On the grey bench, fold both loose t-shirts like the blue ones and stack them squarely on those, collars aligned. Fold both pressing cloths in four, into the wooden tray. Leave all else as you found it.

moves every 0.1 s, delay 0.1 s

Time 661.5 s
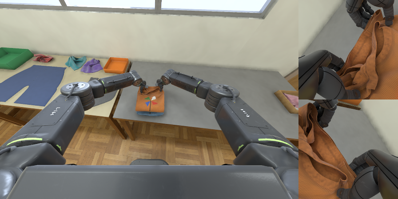C555 R521647380504599490468511594025t512520604i518557605m503557605r490557602l477559592e569577304 L488646376496599490464489407029t513482604i518441606m504441605r489441602l477439592e432575307 E500554

R499497500513500505500t500495500i500506500m500506500r500507500l500506500 L501497501513500495500t500503500i500496500m500495500r500495500l500496500
R499497501513500505500t500498500i500502500m500502500r500502500l500502500 L501496501513500495500m500497500r500497500
R499497501513500505500t500494500i500506500m500506500r500506500l500506500 L500497500513500495500t500504500i500495500m500495500r500495500l500495500
R500497501512500505500 L500497500512500495500
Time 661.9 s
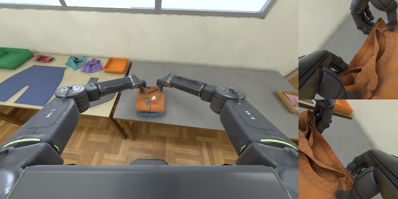C555 R520646382498600507468493594033t512517604i518562605m503562605r490563602l477564592e575579301 L488646378502600507464507407036t512485604i518436605m504436605r489436602l477434592e425578304 E500554

R500497500509500504500 L500498500509500496500
L500498499505500498500
R500499499 Lt500501500
R500500499501500500500
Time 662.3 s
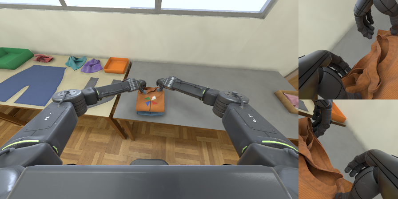C555 R520645382494599516468483593041t512512604i518566605m503566605r490567602l477568592e578582300 L488645378506598516464517408041t512487604i518433605m504433605r489433602l477432592e423581302 E500554

hold
L500499499
hold
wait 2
R500500499 L500500500
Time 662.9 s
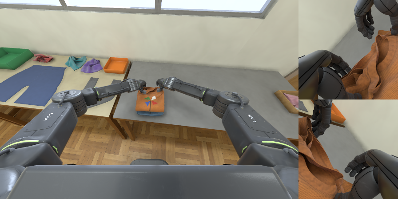C555 R520645382494598517468483593041t512512604i518566605m503566605r490567602l477568592e578582300 L488645378506598516464517408042t512488604i518433605m504433605r489433602l477432592e423581302 E500554

hold
hold
hold
R500500501 L500499502
R500499503 L500499505
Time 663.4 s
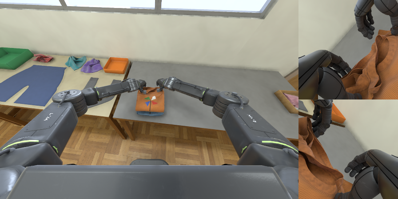C555 R520646382494598516468483593041t512512604i518566605m503566605r490567602l477568592e577582300 L488645379506598516464517408042t512488604i518433605m504433605r489433602l477432592e424581303 E500554

R500499505 L500499508
R500499505 L499499510
R500499505 L500499510
R499498505 L500499510
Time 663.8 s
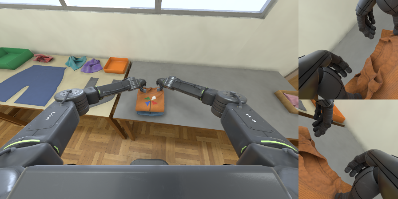C555 R520646385494598516468483593041t512512604i518566605m503566605r490567602l477568592e576581300 L488645382506599516464517408042t512488604i518433605m504433605r489433602l477432592e426580304 E500554

R499498506 L500498509
R500498506 L500498510
R500498505 L500498510e512495505
R500498505 L500498510e513495505
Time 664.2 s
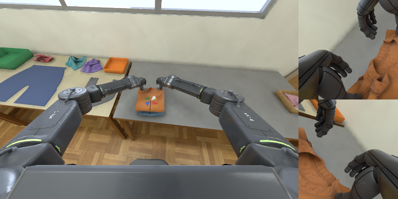C555 R520646387494598516468483593041t512512604i518566605m503566605r490567602l477568592e574581301 L489645385506599516464517408042t512488604i518433605m504433605r489433602l477432592e429580304 E500554

R500498505 L500498509e513495505
R500498505 L500499509
R500498505 L500498509
R500498505 L500499509
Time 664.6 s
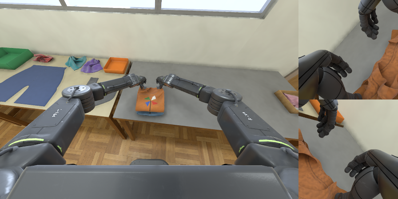C555 R520645389494598516468483593041t512512604i518566605m503566605r490567602l477568592e572580302 L488645389506599516464517408042t512488604i518433605m504433605r489433602l477432592e432578306 E500554

R500497505 L500498509
R500497505 L500499509
hold
L500499502
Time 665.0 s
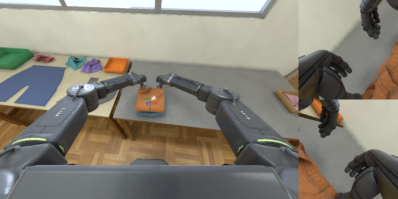C555 R520645391494598516468483593041t512512604i518566605m503566605r490567602l477568592e570580303 L489645392506599516464517408042t512488604i518433605m504433605r489433602l477432592e436578307 E500554

hold
hold
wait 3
L500498497
hold
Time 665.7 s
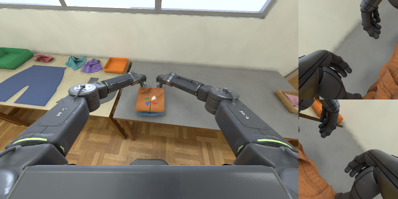C555 R520645391494598516468483593041t512512604i518566605m503566605r490567602l477568592e569580303 L489645393506598516464517408042t512488604i518433605m504433605r489433602l477432592e438577307 E500554

L499498497
hold
hold
R500499499
hold
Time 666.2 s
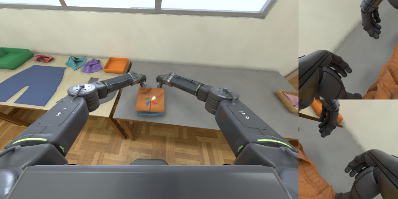C555 R520645391494598516468483593041t512512604i518566605m503566605r490567602l477568592e569580303 L489644393506598516465517408042t512488604i518433605m504433605r489433602l477432592e437577307 E500554

R500497498 L500498497
R500495497500498500500 L500494495501500499500
R501491497500497500500 L500490493503500499500t500501500l500499500
R502488496500496500500 L500487491504500499500
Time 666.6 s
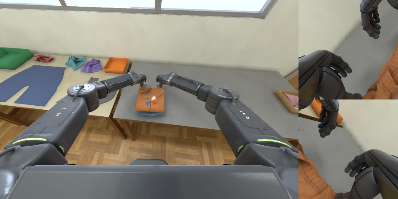C555 R520644391494598516467483593041t512512604i518566605m503566605r490567602l477568592e570579303 L489644392507598517465518408042t512488604i518433605m504433605r489433602l477431592e435577307 E500554

R503487495500496500500 L501486489504500499500i500499500m500499500r500499500l500499500
R503486495500495500500 L501486487505500498500
R504486495500494500500 L503487485505499498500t500501500i500498500m500498500r500498500l500499500
R505486494500493500500e510487502 L503488482506498497500i500499500m500499500
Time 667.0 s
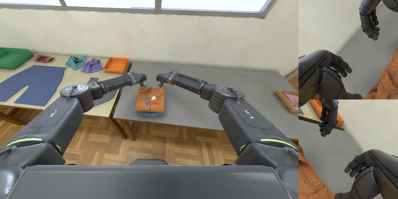C555 R521640391493598516463483591041t512512604i518566605m503566605r490567602l477568592e574577303 L489639389508597522465523409044t512489604i518433605m503433605r489432602l477430592e428578305 E500554

R506487492499492500500e511487501 L504489479506497497500t500502500i500499500m500499500l500498500
R507487491499491500500 L505491476507496497500i500499500m500499500l500499500
R508487490499491499500 L505493475507496498500r500499500l500499500e486513489
R509488490499491499500 L505496474507496498500i500499500m500499500e488514489
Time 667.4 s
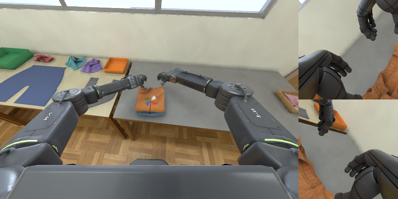C555 R523637389492599515456483588041t512512604i518566605m503566605r490567602l477568592e577573303 L490636384510596528468530410046t512490604i518432605m503431605r489431602l477429592e424581302 E500554

R510489490499491499500 L504499474507497498500t500501500i500499500m500499500r500498500l500499500e490514489
R511490489499491500500 L504503473506497498500i500499500m500499500r500499500
R512491488499491500500 L503507476505498498500t500501500i500499500m500499500l500499500
R512492488499492500500 L502510482504498499500i500499500
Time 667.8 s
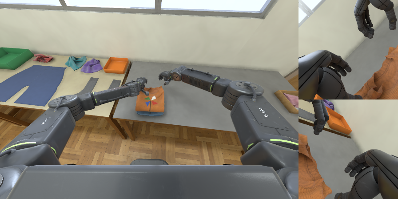C555 R526633386492599513447484583041t512512604i518566605m503566605r490567602l477568592e582570302 L492636376511593536473537411048t512491604i518430605m503430605r489429602l477428592e419585298 E500554

R512493488499492500500 L501512489503499499500
R510495488499493500500 L501513494
R510496489499494500500 L500514498502500499500
R508497490499495500500 L500514500
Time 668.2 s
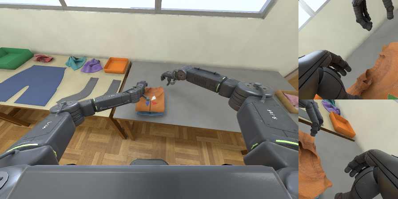C555 R530631383491599512439485578041t512512604i518566605m503566605r490567602l477568592e588570300 L492639372511591539475541412049t512491604i518430605m503430605r489429602l477427592e418590295 E500554

R507498493500496499500 L499511501
R503499495
R501499497500499500500
hold
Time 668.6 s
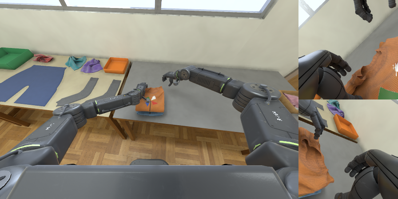C555 R532630380491599511435486575041t512512604i518566605m503566605r490567602l477568592e590570298 L492643372512591540475542413049t512491604i518430605m503430605r489429602l477427592e420593294 E500554

hold
hold
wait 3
L500499500
hold
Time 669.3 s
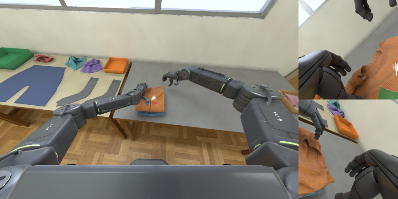C555 R533630380490599511435486575041t512512604i518566605m503566605r490567602l477568592e590570298 L492644372512591540475542413049t512491604i518430605m503430605r489429602l477427592e420593294 E500554

hold
hold
L500501501
L500502504501500500500
L500503506
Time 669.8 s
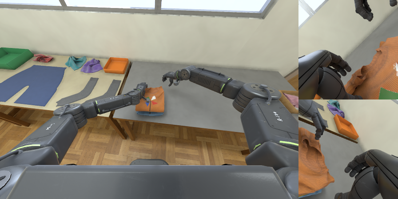C555 R532630380490599511435486575041t512512604i518566605m503566605r490567602l477568592e590570298 L492644373512591541475542413049t512491604i518430605m503430605r489429602l477427592e420593294 E500554

L501502507
L501502508501500500500
L501501508
L500500509
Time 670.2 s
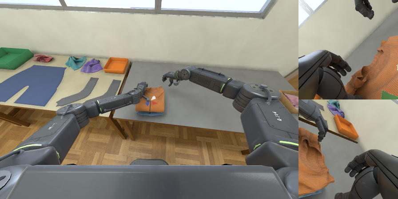C555 R532630380490599511435486575041t512512604i518566605m503566605r490567602l477568592e590570298 L492645376512590541475543413049t512492604i518430605m503430605r489429602l477427592e422593295 E500554

L500500509501500500500
L500499510
L500499510
L500498510
